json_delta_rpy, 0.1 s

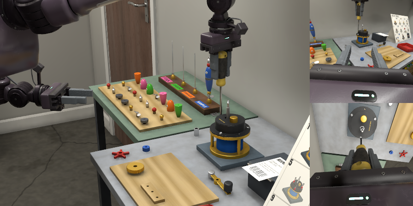R 517 -411 236, 0 0 -100, -98 22 0, 33. L 298 -77 159, 50 -87 1, -87 -50 0, 49. Base. Camera -629 -1207 693, 69 63 -36, 67 -75 -4

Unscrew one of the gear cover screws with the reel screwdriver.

{"right": {"position": {"x": 0.3, "y": 0.3, "z": 0.2}, "rotation": {"roll": -0.2, "pitch": -0.1, "yaw": -12.4}, "grip": 0.00}}
